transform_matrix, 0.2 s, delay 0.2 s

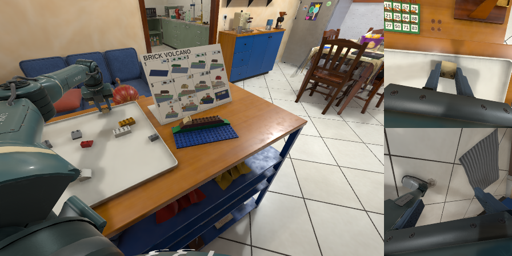R 6 -339 481, -43 0 -90, -69 -64 33, 110. L 455 729 895, 14 21 -97, 81 -59 -1, 31. Base. Head 30 39. Camera 104 43 1294, 67 39 -63, 50 -86 0
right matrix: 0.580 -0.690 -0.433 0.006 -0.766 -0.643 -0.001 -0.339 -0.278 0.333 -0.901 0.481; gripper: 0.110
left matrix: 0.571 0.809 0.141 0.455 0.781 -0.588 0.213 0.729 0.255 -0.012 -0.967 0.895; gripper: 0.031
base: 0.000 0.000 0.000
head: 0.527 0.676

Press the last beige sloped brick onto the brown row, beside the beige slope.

right matrix: 0.580 -0.690 -0.433 0.006 -0.766 -0.643 -0.001 -0.339 -0.278 0.332 -0.901 0.481
left matrix: 0.735 0.662 0.149 0.462 0.642 -0.749 0.162 0.680 0.219 -0.023 -0.975 0.969; gripper: 0.024
